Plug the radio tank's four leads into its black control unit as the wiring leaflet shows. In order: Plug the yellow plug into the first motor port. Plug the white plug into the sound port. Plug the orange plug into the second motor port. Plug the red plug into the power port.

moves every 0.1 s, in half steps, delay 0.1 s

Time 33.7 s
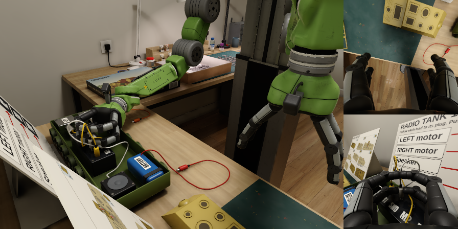C527 R449573364479500402402500521000t519494630i518505630m482510628r482489629e514548477 L550559331500600500421500562126t518574647i518426647m482426647r482574647e579520399

R503528506
R505530505
R505530505
hold
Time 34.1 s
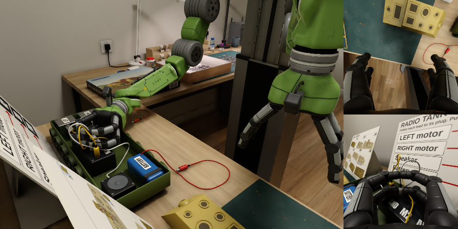C527 R449575365479499402402499521000t519494630i518505630m482510628r482490628e513548477 L550559332500600500421500562126t518574647i518426647m482426647r482574647e579520399

hold
hold
hold
R503514504
R502506502
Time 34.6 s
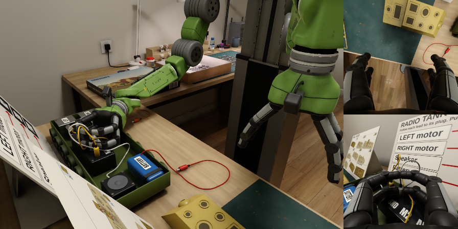C527 R449575365479500402402499521000t519494630i518505630m482510628r482490628e513548476 L550559332500600500421500562126t518574647i518426647m482426647r482574647e579520399

R502502502
R502498502
R502496502
hold
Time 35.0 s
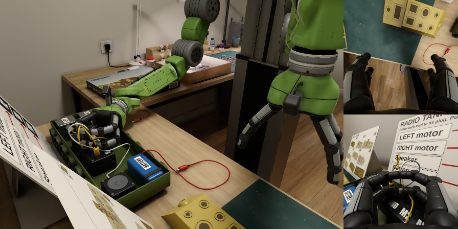C527 R449575365479501402402500521000t519494630i518505630m482510628r482489628e514549477 L550559331500600500421500562126t518574647i518426647m482426647r482574647e579520399

hold
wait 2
Rt500513489i500479482m500479485r500521485
Rt500498498i500498495m500495496r500505496
Rt500488501i500513501m500508502r500492502
